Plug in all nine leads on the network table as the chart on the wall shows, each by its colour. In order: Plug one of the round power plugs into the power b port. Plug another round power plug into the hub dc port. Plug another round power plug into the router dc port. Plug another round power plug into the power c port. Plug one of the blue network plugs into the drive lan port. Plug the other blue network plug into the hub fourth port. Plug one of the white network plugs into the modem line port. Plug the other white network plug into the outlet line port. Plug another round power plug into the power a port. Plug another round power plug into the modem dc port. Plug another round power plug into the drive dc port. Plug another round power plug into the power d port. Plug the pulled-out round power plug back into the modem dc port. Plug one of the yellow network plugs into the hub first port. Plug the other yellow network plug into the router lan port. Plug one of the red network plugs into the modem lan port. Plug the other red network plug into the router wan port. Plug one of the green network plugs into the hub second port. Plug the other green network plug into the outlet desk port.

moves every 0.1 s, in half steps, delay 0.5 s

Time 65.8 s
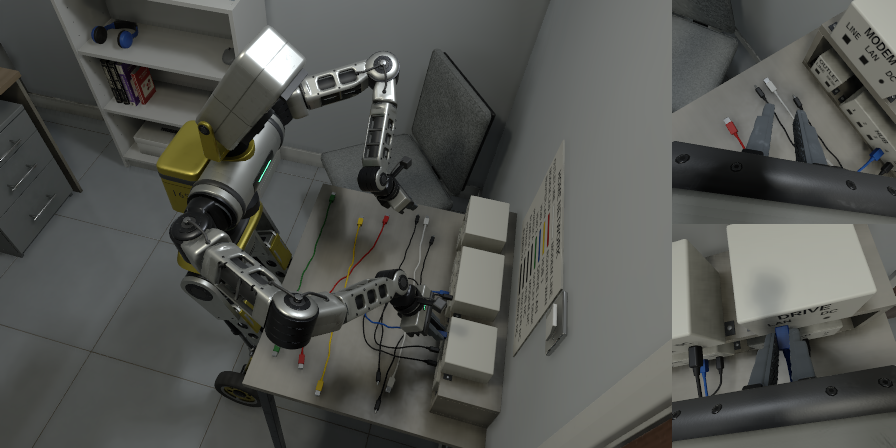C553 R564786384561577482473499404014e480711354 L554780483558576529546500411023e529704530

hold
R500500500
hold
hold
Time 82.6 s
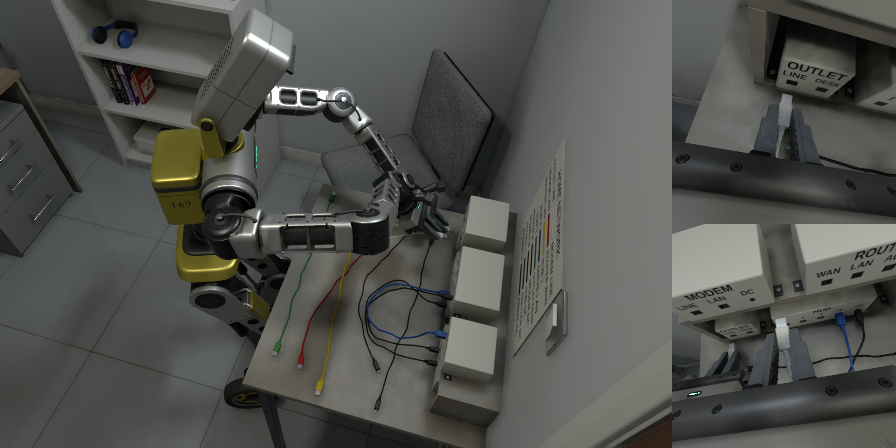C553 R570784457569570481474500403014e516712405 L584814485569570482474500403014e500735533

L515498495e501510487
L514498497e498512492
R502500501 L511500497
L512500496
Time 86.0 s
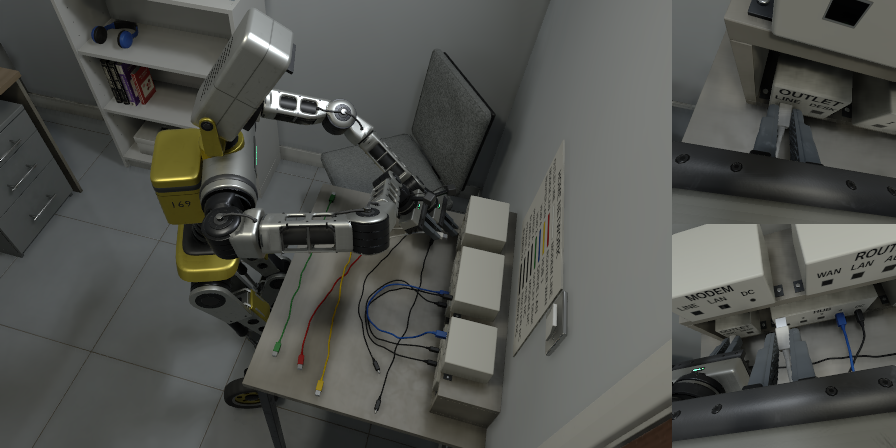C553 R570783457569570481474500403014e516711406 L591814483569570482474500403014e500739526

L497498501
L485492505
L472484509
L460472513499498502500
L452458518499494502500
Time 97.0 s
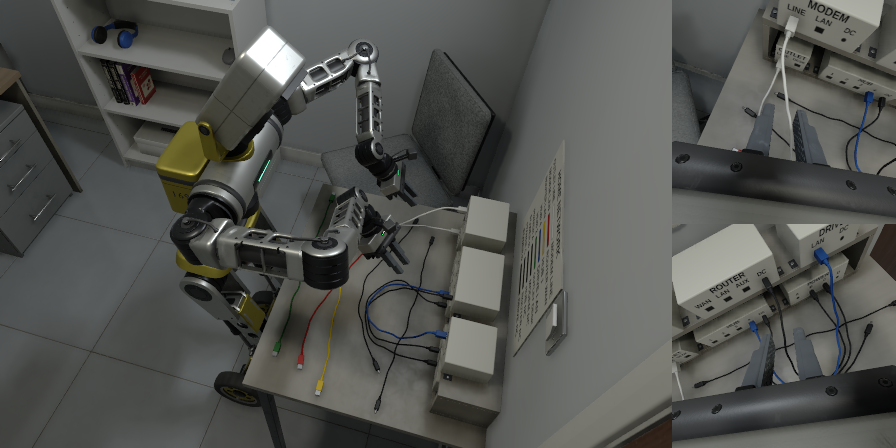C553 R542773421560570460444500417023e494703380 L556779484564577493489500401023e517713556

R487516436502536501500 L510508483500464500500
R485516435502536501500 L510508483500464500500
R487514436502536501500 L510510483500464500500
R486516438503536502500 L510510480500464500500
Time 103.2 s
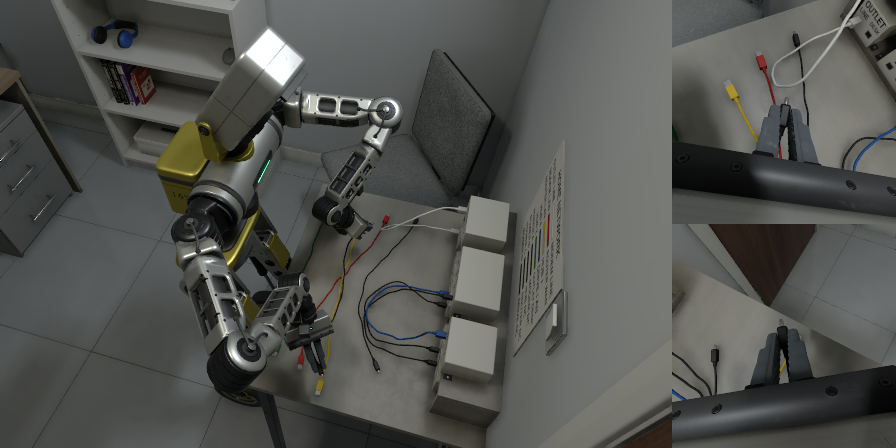C553 R492796368531577444413500451011e457720338 L521793473556576534552499415011e530719505

R589504570500464500500 L568482504500536500500
R592512560500464500500 L572484497500536500500
R596526542501464498500 L578488486500536500500e483488567
R598540527503466499500 L585490479500534500500e486504555
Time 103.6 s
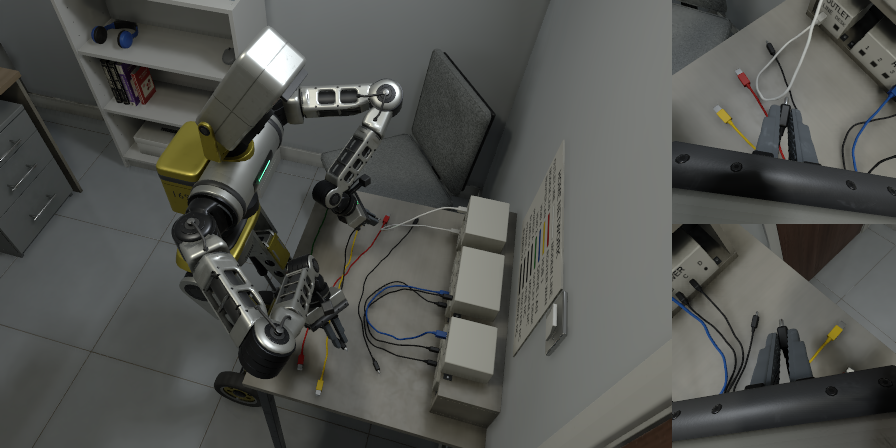C553 R508794385545577454429500430011e472719347 L531789475563576518528500404011e530710517

R598548512502468501500 L592494471500534500500e490516540
R592550502500470500500 L591498469500532500500e494520529
R578546495500478500500 L580500471500526500500
R563538492500486500500 L567502475500518500500
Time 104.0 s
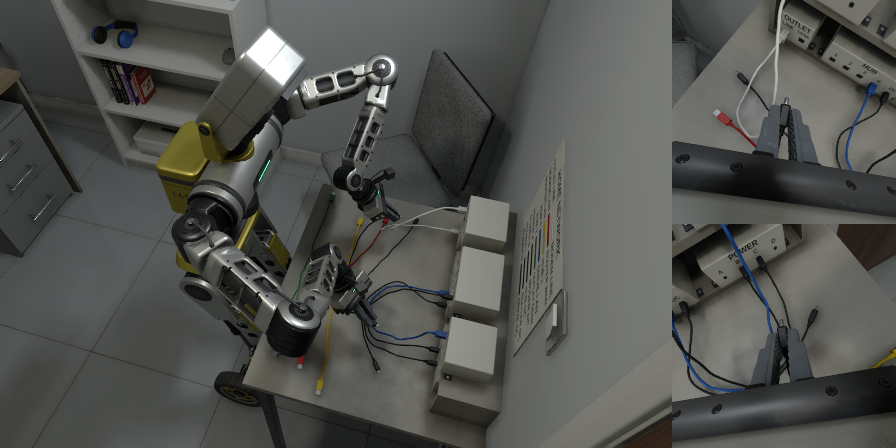C553 R528797398556577468450500413011e481719355 L547786474565576500501500400011e526705533

R556532489501492498500 L557504478
R551528489 L551504482498504499500
R541522490 L540504487
R530514493500500500500 L528504491
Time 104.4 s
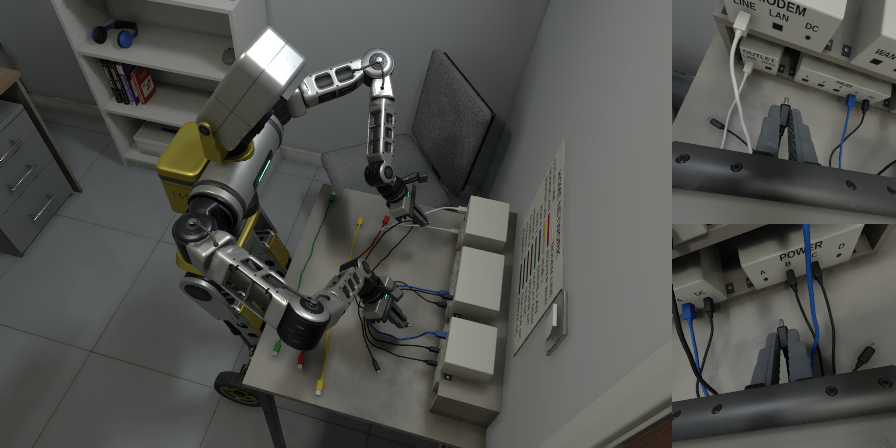C553 R548807400561577480469500405011e485723360 L566785468563576486478500402011e525708538

R515508495 L515502495
hold
hold
hold
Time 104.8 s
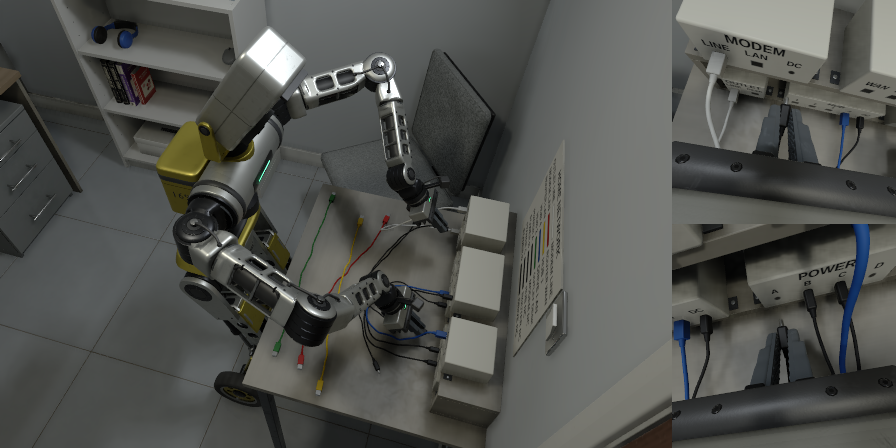C553 R559813398562577483473500404011e488727364 L578786464563576482473500404011e527709535

hold
R507500497
R512500496
R514500497
R512500496
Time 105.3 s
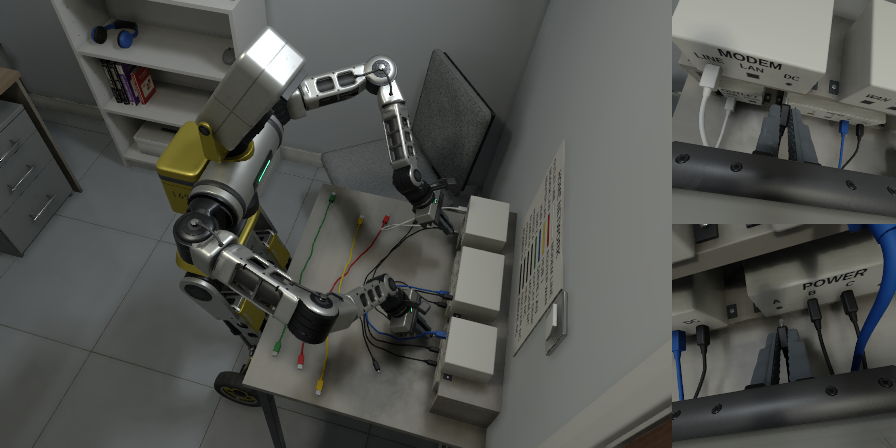C553 R561814398562577483473500404011e488728365 L579786464563576482473500404011e527709534

R511500497
R511500497
R508500498
R508500498
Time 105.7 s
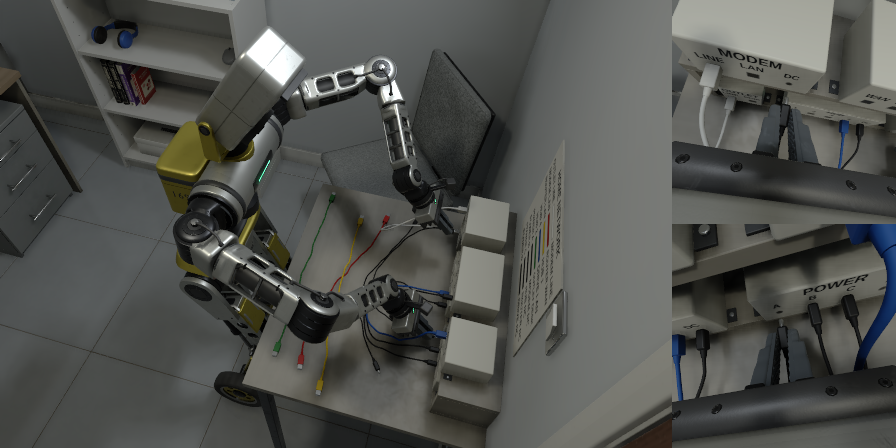C553 R563814397562577483473500404011e488728366 L579786464563576482474500404011e527709534

R511500497
R512498496499500497500
R515498495
R518498494
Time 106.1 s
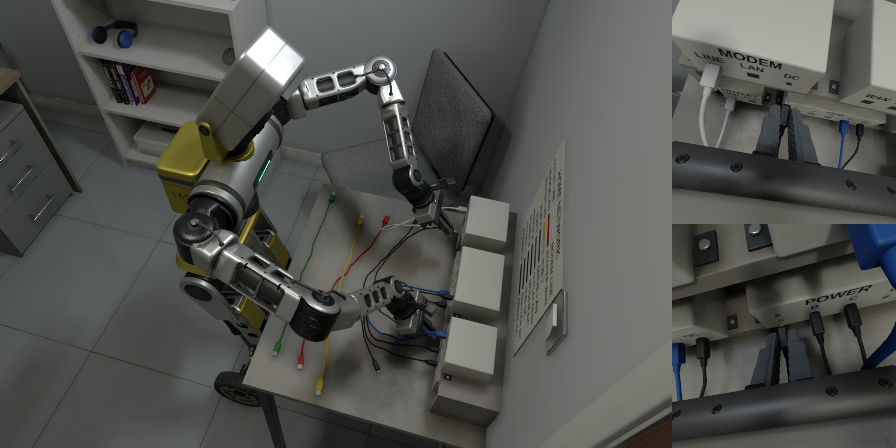C553 R565814396562577483473500404011e489728366 L579786464563576482474500404011e527709534

R518498494498500496500
R518498494
R520498494
R523498493
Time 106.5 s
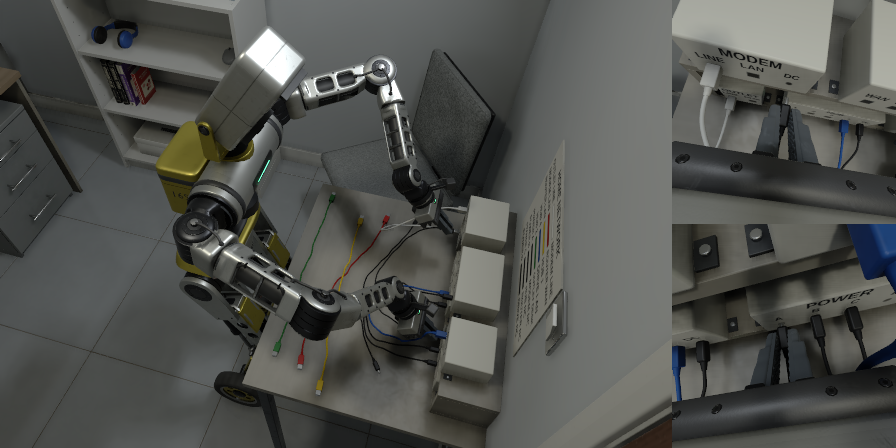C553 R566814396562577483473500404011e489729367 L579786464563576482474500404011e527709534

R526498492
L503504499502500501500
hold
hold
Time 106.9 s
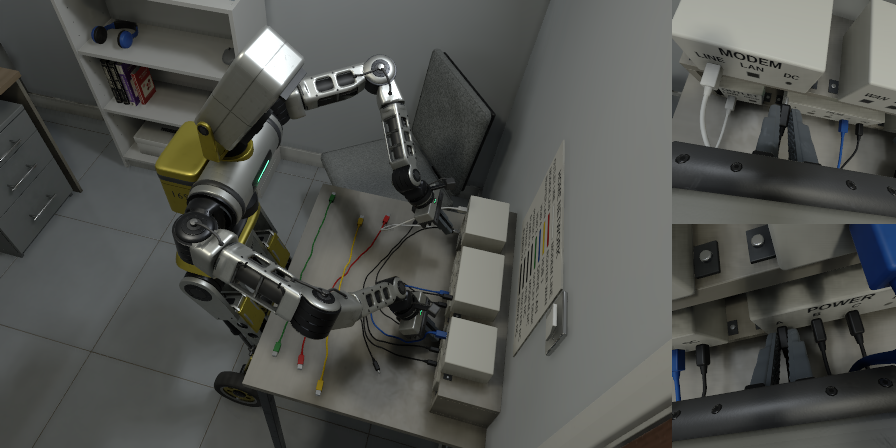C553 R567814396562577482473500404011e490729368 L579786464563576482474500404011e527709534

R518498494 L504502500
R511498497501498498500
R503498499
R497498501501500498500
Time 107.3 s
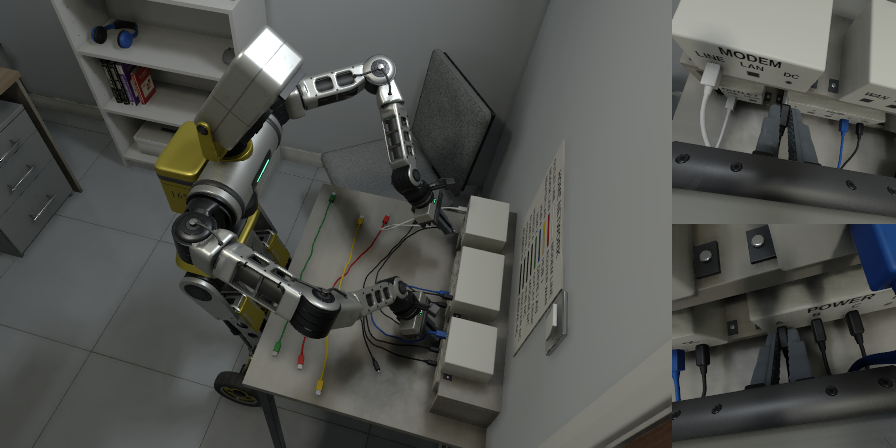C553 R567814396561577482473500404011e490729368 L579786464563576483473500404011e527709533

R496498502
hold
hold
R500498500
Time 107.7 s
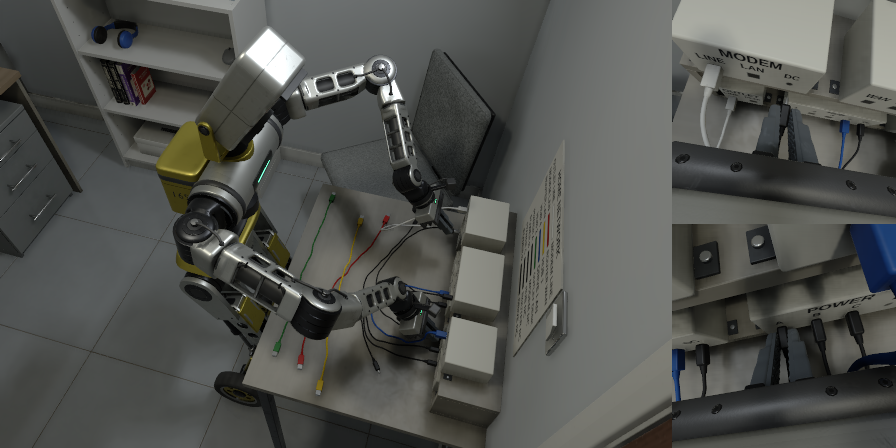C553 R567814396562577483473500404011e489729367 L580786464563576483474500404011e527709533

hold
hold
hold
R500500500
hold
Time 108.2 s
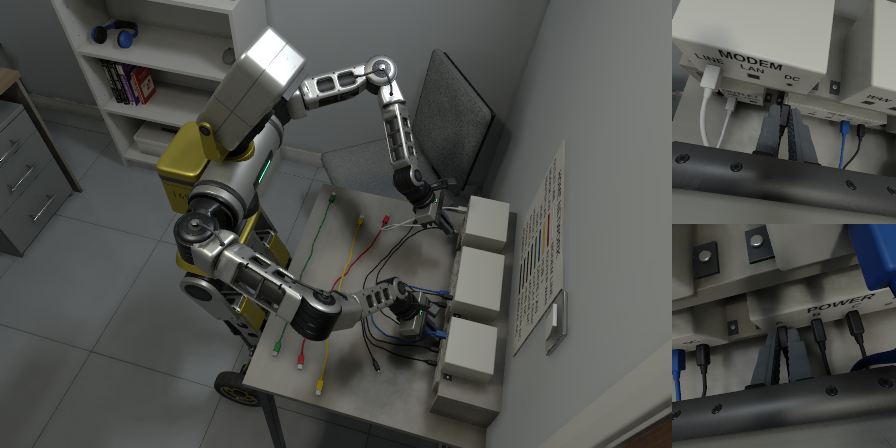C553 R567814396562577483473500404011e489729367 L580786464563576483474500404011e527709533

hold
hold
R500500500500500500510
R500500500500500500509
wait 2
R497498501
R485492505 L508500498
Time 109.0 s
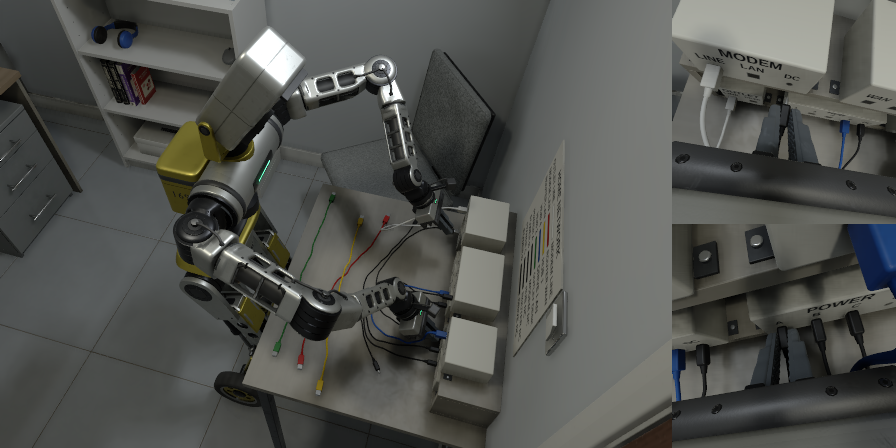C553 R567814396562577483473500404015e489729367 L580786464563576483474500404011e527709533

R472482509 L516500496
R457468509499502502500 L516500496
R448456508499506502500 L514498497
R442440507500512500500 L511498497
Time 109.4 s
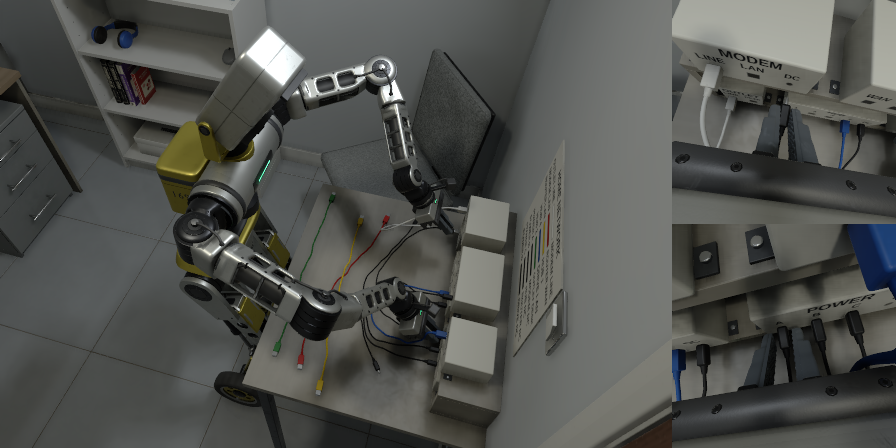C553 R567814396562577483473500404020e489729367 L580786464563576483474500404011e527709533

R438426502500520500500 L508500498
R437422497500526500500 L508500498
R437426492500530500500 L511500497499500497500
R444442488499532502500 L512500496
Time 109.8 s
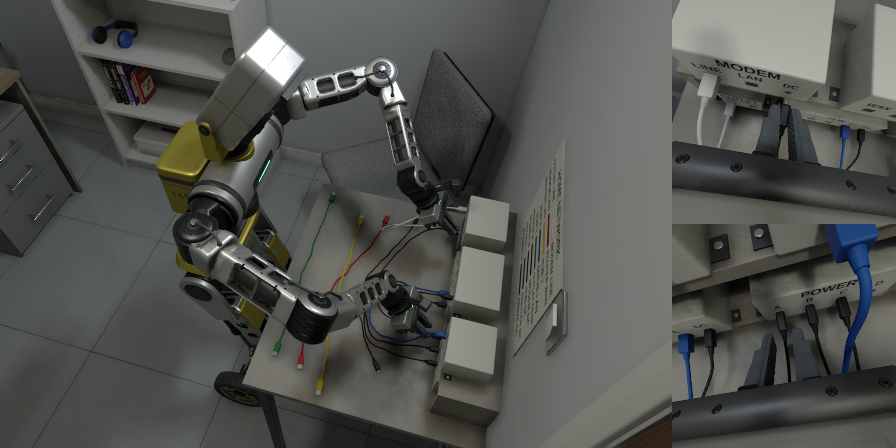C553 R558807398561577482471500404020e487724362 L583786463563576483474500404011e527709532

R453460481499536502500 L514498497499500497500
R461474476500538500500 L516500496
R464482474500536500500 L519498495498500496500
R468484476499534502500e501488503 L522498495
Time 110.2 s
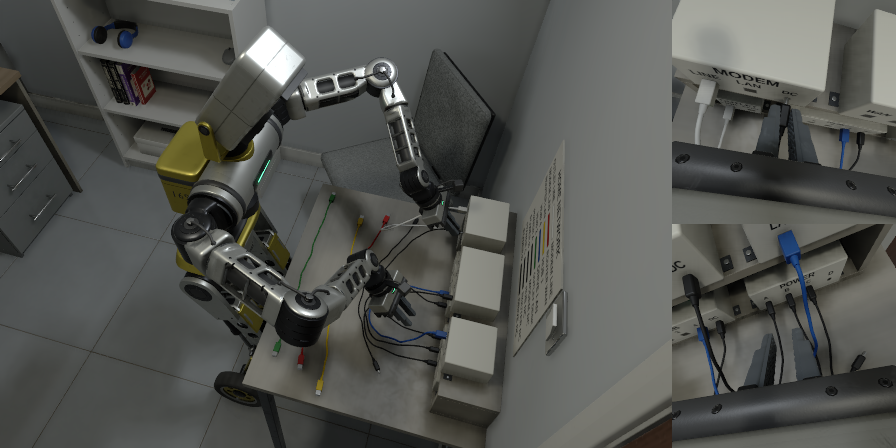C553 R544791398558577471455501411020e483715357 L584786462563576483474500404011e528710531

R471486475499534502500 L525498494
R473490479500530500500 L526498495
R478490482500526500500 L525498494
R487494487499518502500
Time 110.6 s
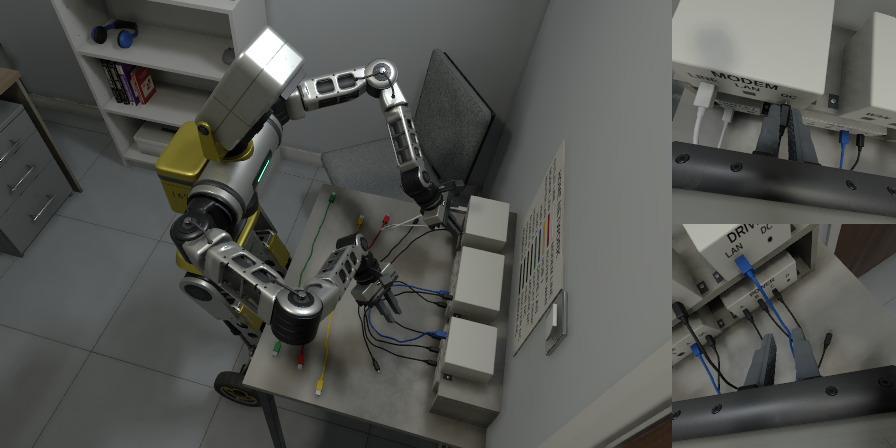C553 R534784393548577457433500426020e482712357 L585786462563576483474500404011e528710531

R493498491500510500500
R499502495502506501500
hold
hold
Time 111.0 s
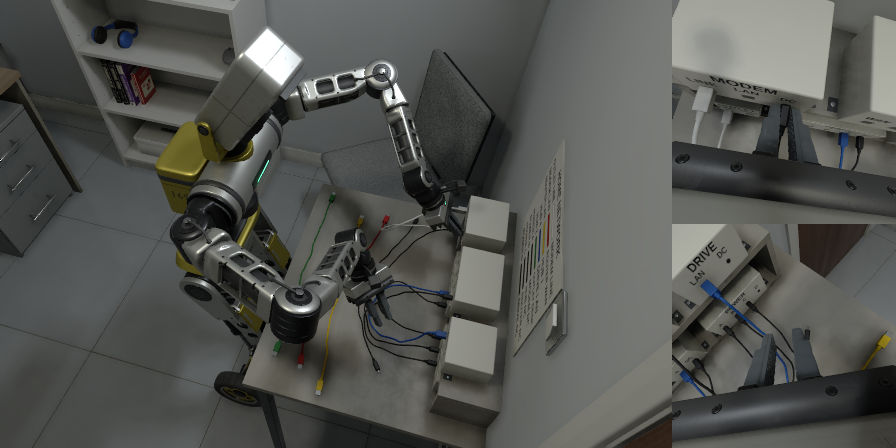C553 R528780389537576447418500443020e481710357 L586786462562576483474500404011e528710530

hold
hold
hold
R505504499
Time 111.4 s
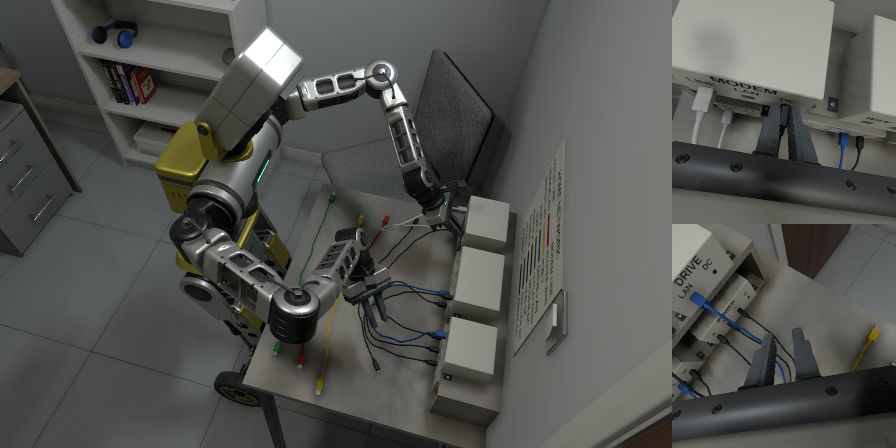C553 R526780387533577445415500448020e481710356 L586786462562576483473500404011e528710530

R505506499
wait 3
L518500497499500495500
L511500497499500497500
L503500499
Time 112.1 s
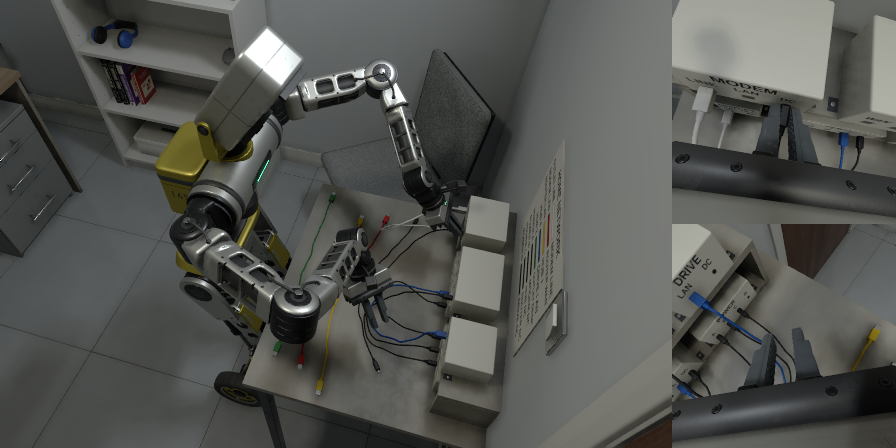C553 R527780387533577445415500448020e481711357 L586786462562576483473500404011e528710530

R503500499 L497500501
L497500501
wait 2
L497500501500500500510
L496500502500500500509
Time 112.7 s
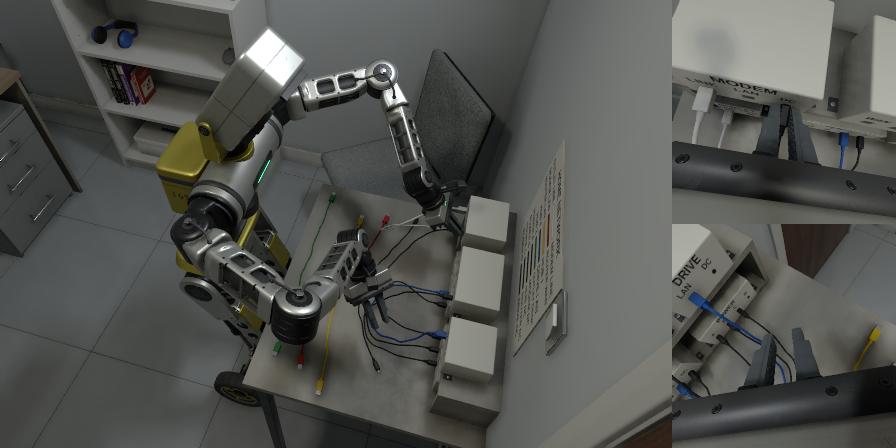C553 R527781387533577445415500448020e481711356 L586786462563576483473500404011e528710531

hold
L500500500
R499504497498502499504 L493496500
R500510493497504498500 L481492505
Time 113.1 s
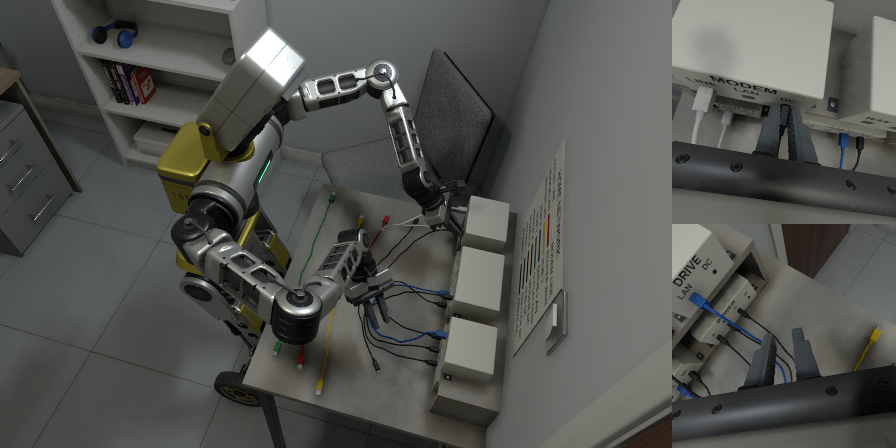C553 R527781387533577445415500448020e481711357 L586786462563576483474500404021e528710531

R498520487497510498500 L464484513502498501500
R497534482495516497500 L447476522502492501500
R495550481492516498500 L433472530500484500500
R497560482492514498500 L427472540500474500500e489478519
